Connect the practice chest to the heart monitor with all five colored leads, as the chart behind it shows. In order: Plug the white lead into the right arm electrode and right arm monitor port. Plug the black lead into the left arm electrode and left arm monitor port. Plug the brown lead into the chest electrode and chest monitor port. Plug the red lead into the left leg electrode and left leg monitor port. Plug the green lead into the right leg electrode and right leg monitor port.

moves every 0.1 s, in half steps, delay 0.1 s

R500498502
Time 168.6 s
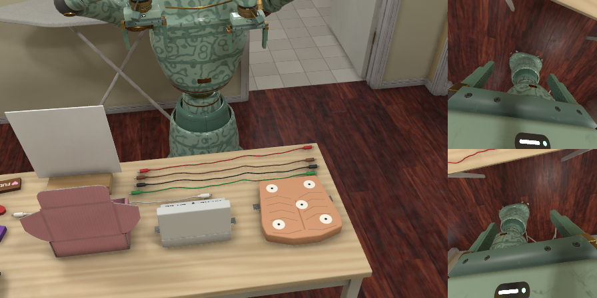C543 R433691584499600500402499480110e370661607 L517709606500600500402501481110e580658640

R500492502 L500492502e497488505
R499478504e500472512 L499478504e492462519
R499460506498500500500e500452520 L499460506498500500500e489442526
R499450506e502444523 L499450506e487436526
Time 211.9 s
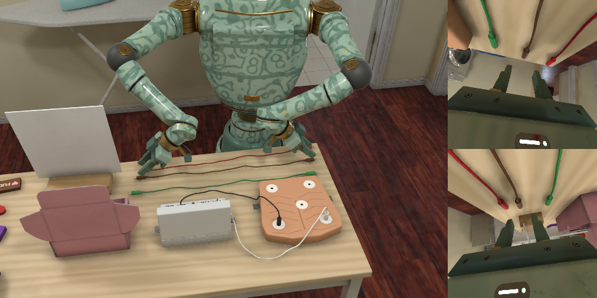C543 R427766517430571489516500401037e417687559 L569767537570571509487500599044e594692537

hold
R500508502500502500485 L500508502500500500478
R498520502 L500520502500502500500
R496530502500502500500e500534502 L500532500e500534504
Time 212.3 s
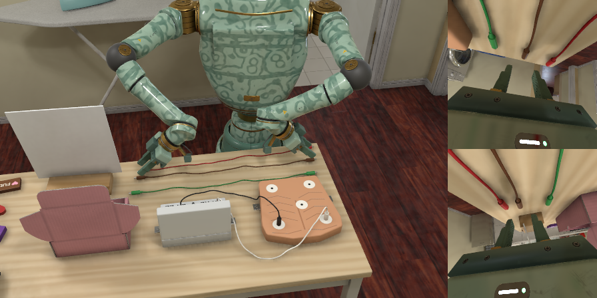C543 R427768518430571489515500401022e417688559 L569769537570571509487500599022e593694537

R496536502e500538504 L500538502e500540506
R496534500 L500534502e498532506
R500524500500500500500 L500524500e498522504
R500514502 L500514500e498516502
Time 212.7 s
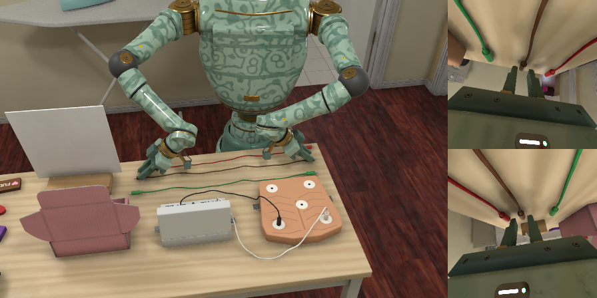C543 R426775518430571490514500401022e418695559 L570776537570571509488500599022e593701539

R500508502 L500508500
R500504500
hold
hold
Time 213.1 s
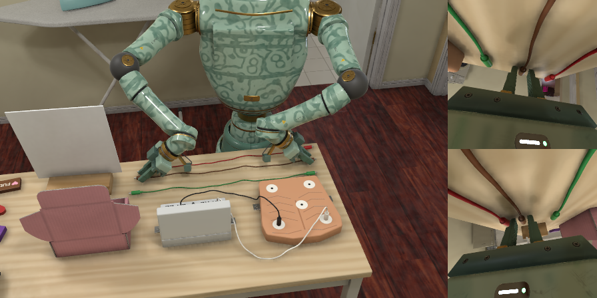C543 R426776518430570490514500401022e418695559 L569777537570571509488500599022e593702539

R500504500502500498478 L500502502500500500478
hold
hold
R500504502500500500500
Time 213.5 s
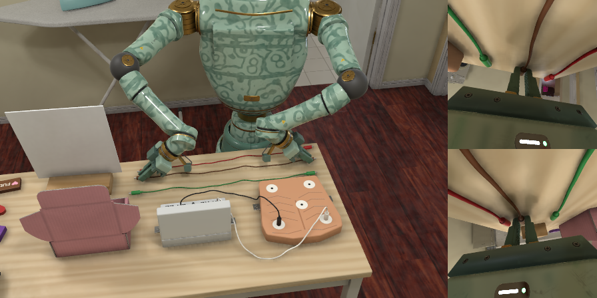C543 R426776518430571490514500401012e418695559 L569777538570571509488500599012e593702539

R500498502 L502498498
R500490502 L502492498
R502474498496504494500 L500478498496498504500
R508458493491512487500 L498464496495496510500
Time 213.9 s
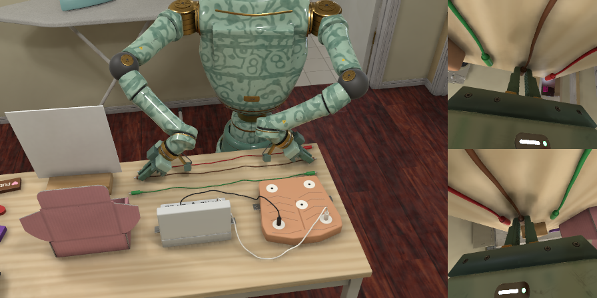C543 R426774517431572490513499401011e417693559 L569775537569572508487501599012e594700538

R513446489487518479500 L497454486491494519500
R521440483480524471500 L495448478486490527500
R528442476476530466500 L494446472482486535500
R534448470476532464500 L494448468480484537500
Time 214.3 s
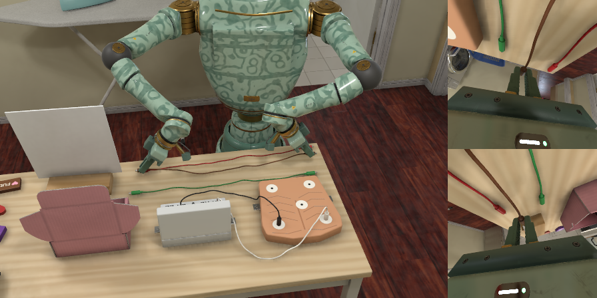C543 R430762513445583490494484401011e412686563 L568765533553585505479507598012e606692540

R540458463474530464500 L491458460480484537500e570500527
R545468459474530464500 L487468453479486540500
R549472455473530462500 L486476447479486540500
R551472453473530462500 L486480443479484540500
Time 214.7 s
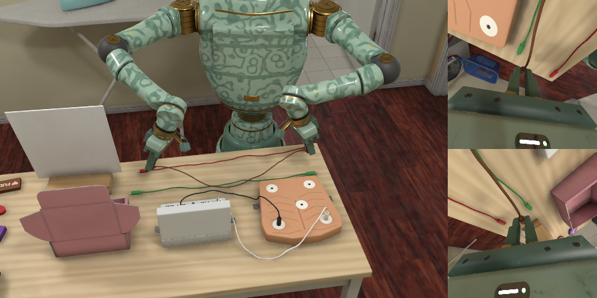C543 R440754504468593483465472411011e410683564 L566757523526596496465514593012e620694546

R551472453474530464500 L484480441481484539500
R551474453474530464500 L484480439480486537500
R551474453473530462500 L484482439479486540500
R553474452473530462500 L484482441479484540500
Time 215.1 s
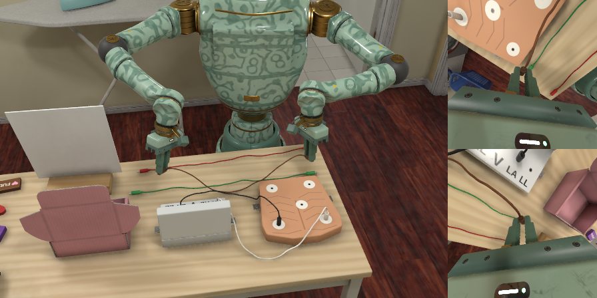C543 R451747494489595470438470428011e410683564 L562753509499598483450515586012e627698552

R553472452474530464500 L484480441479484540500
R551472453472532464500 L482480441479486540500
R551478453472532464500 L482482441479486540500
R553486450474530464500 L482484441479486540500
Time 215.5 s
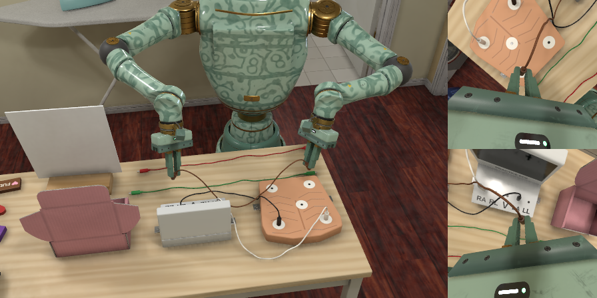C543 R462742483506588452416479451011e412686563 L559749496474590466437511577012e632703557

R551500451474528464500 L484494441479484540500
R545520455474528466500 L484510441479484540500
R536540464476526472500 L482530447482488533500
R523558478482518477500 L485548459486492525500
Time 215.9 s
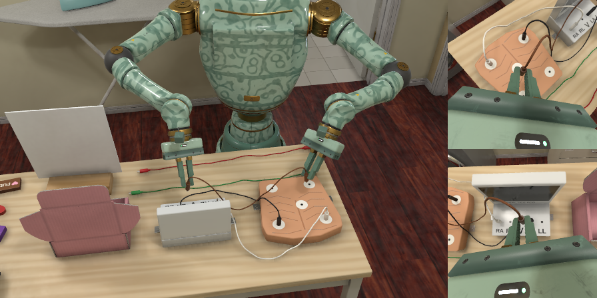C543 R472745473515575436404495472012e415694561 L556751483456575450427503569012e632711560

R514566493489510487500 L490554475491494517500
R504564506494504494500e504536506 L495552492
R501550508 L496540500
R498532506 L498524502
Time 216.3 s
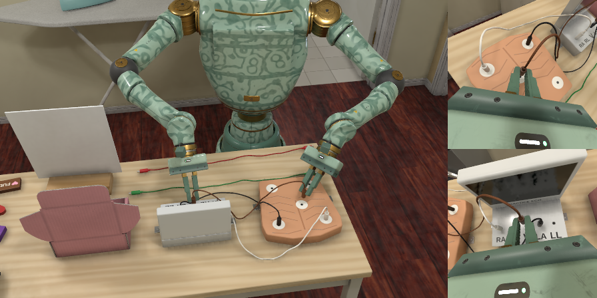C543 R474757472517570431403500477011e417702562 L554761480452569446426500567012e630717562

R498516504 L498512502500500500500
hold
hold
L500500502
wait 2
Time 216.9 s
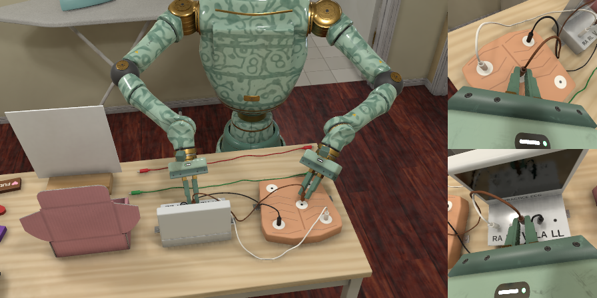C543 R474759473517571431403500477011e417703562 L554763480452569446426500567012e630718562

hold
R500504500500502498500 L500506502
R498512500 L498514502500500498500
R498512500 L498516500
R500510500 L500512500
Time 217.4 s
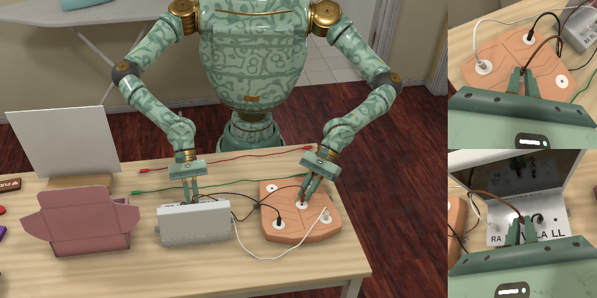C543 R473761473517570431403501478011e417704562 L554765480452569446426501567012e629719562

R502510502 L500510502
R502510502 L500510502
R500510502 L500510500
R500510500 L500510500
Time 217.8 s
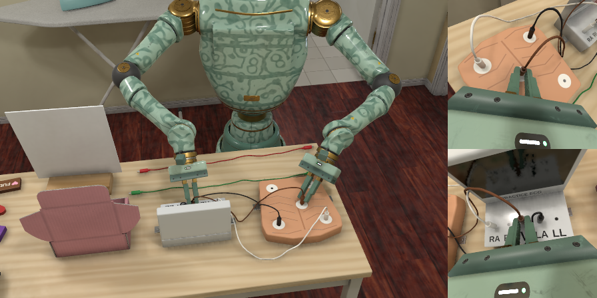C543 R473763473517570430403501478011e417706562 L554766480452569446426501567012e629720563

L500510500
R500508500
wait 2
R500516500 L500516500
R500524502 L498524500
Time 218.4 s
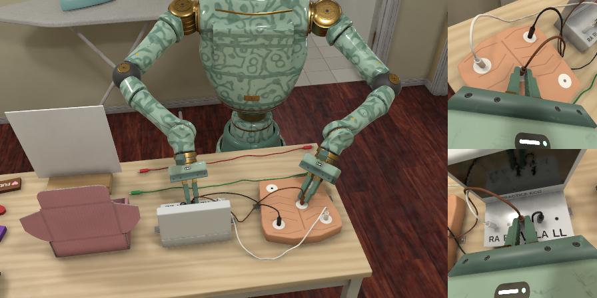C543 R473763473517570430403501478011e418706562 L554767480452568445426501567012e629720563

R500530502 L498532500
R500536500 L498536500
L498534500
L500528500
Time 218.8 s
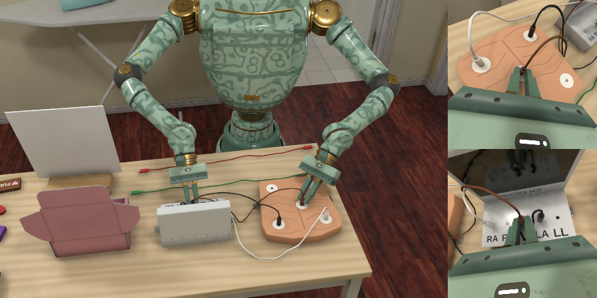C543 R473765473517568429403501478012e418708563 L554768480451567444426502567012e628721563

R500512500 L500516500
R500500500 L500504500
R500498500 L500502500
hold
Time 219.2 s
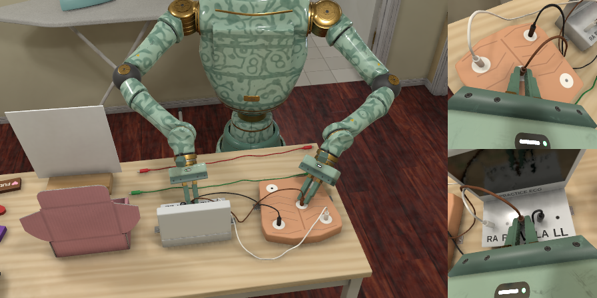C543 R473765473517570431403501478012e418707562 L554768480452569446426501567012e629721563

hold
R500498500500500500511 L500502502500500500510
hold
hold
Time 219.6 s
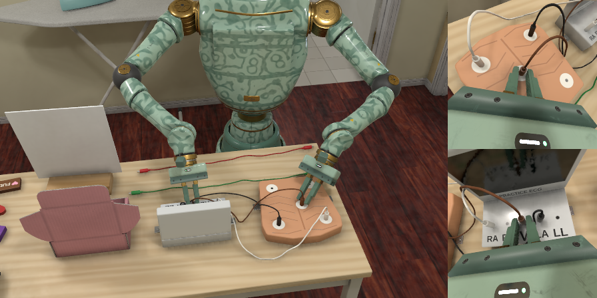C543 R473765473517571431403501478022e418707562 L554768480452569446426501567022e628721563

hold
R498496504 L502496502
R499488512 L504490506
R495476522502496502500 L511480515502500498500
R490466533505492508500 L520468525504502494500
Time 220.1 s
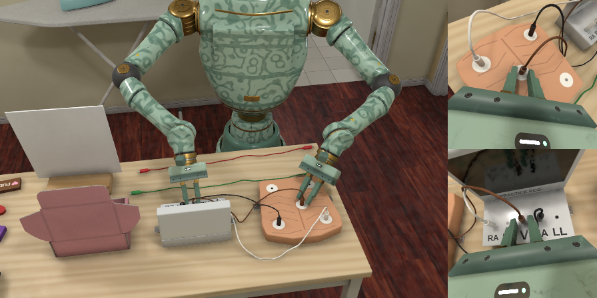C543 R473763474517571431403501477022e415705563 L555767481452569446426501567022e630720564

R485458539511486517500 L524460532507504486500
R483458545518478527500e482442499 L527458540513508477500
R479460547522472533500e486434497 L527458546518512469500
R475464548524470536500 L527462550522514464500
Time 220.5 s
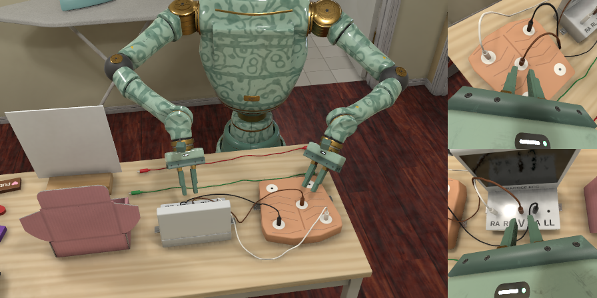C543 R470754483514579440407489464023e411694564 L560759488460579453429506570022e635711563

R469474546527468538522 L522474557524514462522
R463486545527468538500 L514486563523514460500
R457498545527468538500 L508496568523514460500
R453506545527468538500 L507504570523514460500
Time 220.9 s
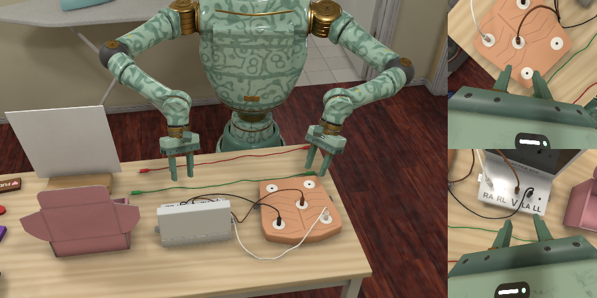C543 R463750493501590457424473441045e410686564 L565754501480593470439512578044e634703559

R451508543527468538500 L505508572525514460500
R451508543527468538500 L507508574525514460500
R451508543525468538500 L505506574523514460500
R451508543525468540500 L505506572523514460500
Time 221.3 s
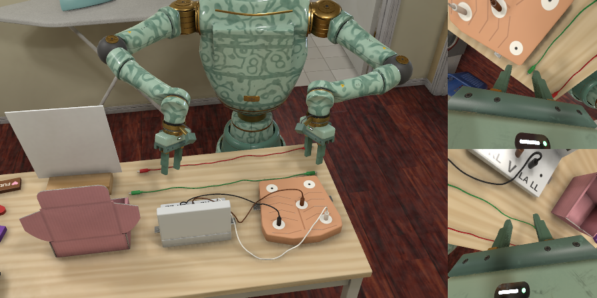C543 R452752502483595472449468420045e410682564 L566755516506599487451514586044e628698552

R453508543527468540500 L505506572523514460500
R453508543527468538500 L505506572523512460500
R453508541525468538500 L505506572523512460500
R453508541525468538500 L505506572523514460500
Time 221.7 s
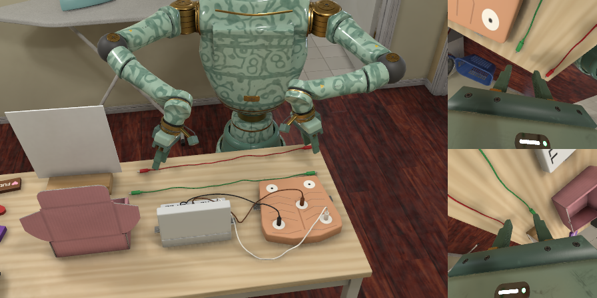C543 R442754511461590482480473406045e410681564 L567756531534594502464511593044e617691544

R457512541525470538500 L505512570523514460500
R460518539525470538500 L504520566523512460500
R462528537522472537500 L506528558520512465500
R466538534518476531500 L507536550516510473500
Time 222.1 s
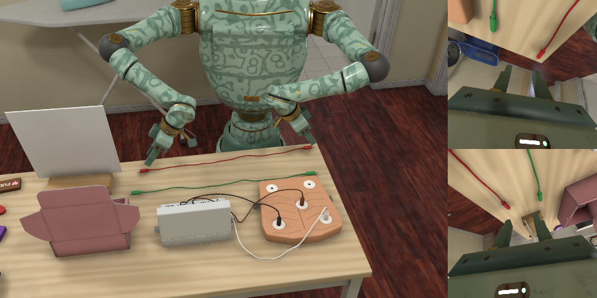C543 R433758520440579486508489401045e412682562 L569760546560579511476504597044e600688538

R474538530513482521500 L505538540511506483500
R483530521509490511500 L504530528505502492500
R491518513504496506500 L503516516502500496500e494520502
R496508506 L501506508
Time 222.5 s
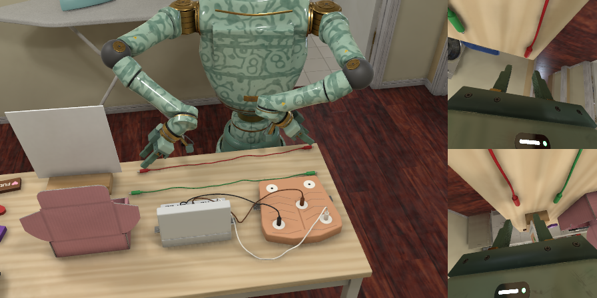C543 R427766525431571485521500402045e413686562 L570767553569571514480500598044e594693538

hold
hold
hold
R500508502500500500478 L500510500500502500478
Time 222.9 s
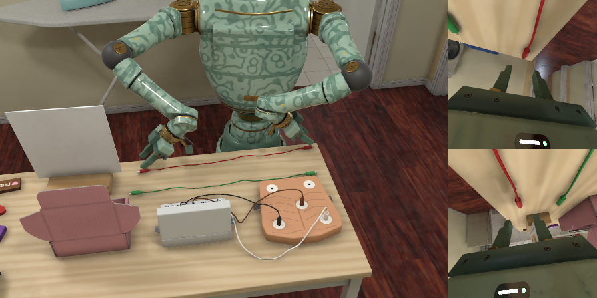C543 R427767526431571485521500402045e413687562 L570767554569571514480500598044e595694538

R500518502500502500500 L500520502
R500530502 L500530502500502500500
R502536502498502500500 L500538500500502502500
R502534502 L500534502
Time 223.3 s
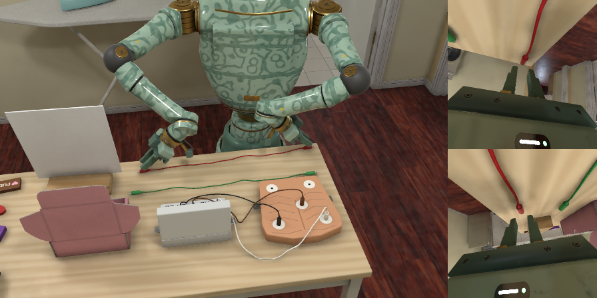C543 R427773526431571486519500402023e415691561 L570774554570571513482500598022e594699538

R500526502 L500524502
R500514502 L500516500
R500508502 L500510500500500500500
hold
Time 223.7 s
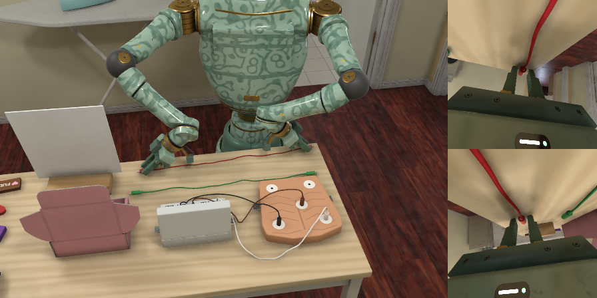C543 R427776526431571486519499402022e415693561 L570777554569571513482500598022e594702539

hold
R502502500502500500478 L500502500500500500478
hold
R500502502
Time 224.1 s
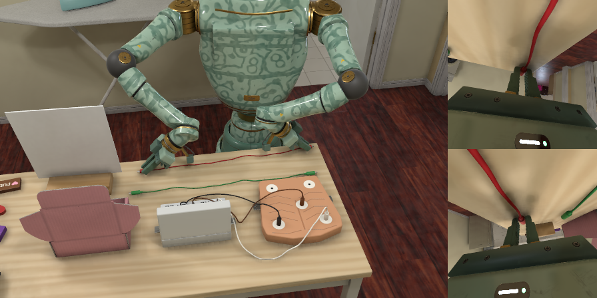C543 R427776526430570486519500402012e416693560 L570777554570570513482500598011e593702539

hold
R500498502500500498500 L500500500
R500490502 L500492500
R502474498498504494500 L498478498496500506500e514488499
R503458492493512488500 L496462494493496511500e526476498
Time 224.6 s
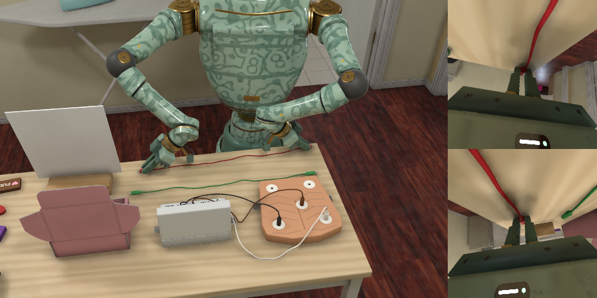C543 R427775526431571486519499402012e414691561 L569776553569571513482500598011e595701539

R509450487487518479500 L493450488489492519500
R513446481480524471500 L489442481486490527500
R514448475478530465500 L482444473482488533500
R518452467476532464500 L478450465478486538500
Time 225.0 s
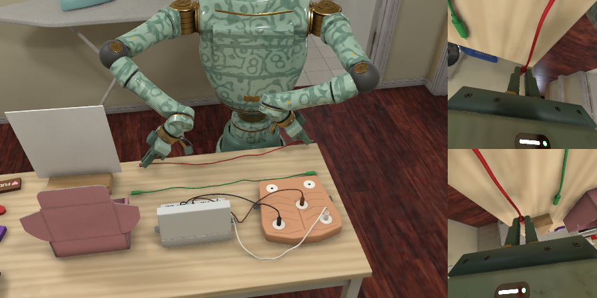C543 R430764522443581487503486401012e408684566 L567765550555583509476506597011e606693540

R523460458476530464500 L473460458479486540500
R527470454476530464500 L469472450479486540500
R529478448476530464500 L464480444478486538500e544524523
R530480446476530464500 L464482442478486538500
